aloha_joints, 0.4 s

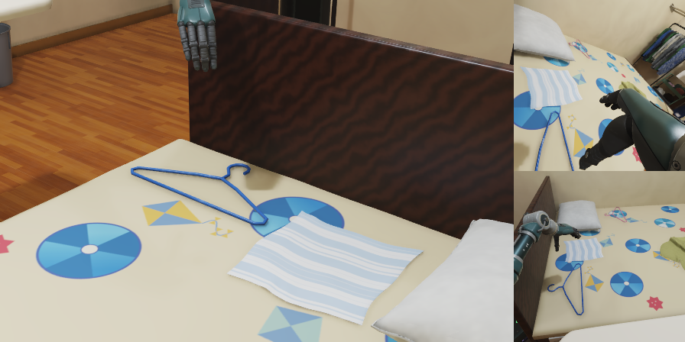R joints -21 66 20 129 51 -59 33, 453 -320 320, 17 8 -98, 99 -1 17, 96, tips 15 -12 123, 21 106 124, 4 106 125, -13 107 122, -28 104 102. Torso joints 514. Camera 1916 -428 805, -88 13 -46, 14 99 2
[-0.364, 1.149, 0.354, 2.247, 0.887, -1.032, 0.580, 1.00, 0.015, -0.012, 0.123, 0.021, 0.106, 0.124, 0.004, 0.106, 0.125, -0.013, 0.107, 0.122, -0.028, 0.104, 0.102, 0.514]

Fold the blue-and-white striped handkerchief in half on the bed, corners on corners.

[-0.150, 1.198, -0.004, 2.127, 0.715, -0.800, 0.682, 1.00, 0.015, -0.012, 0.123, 0.021, 0.106, 0.124, 0.004, 0.106, 0.125, -0.013, 0.107, 0.122, -0.028, 0.104, 0.102, 0.514]
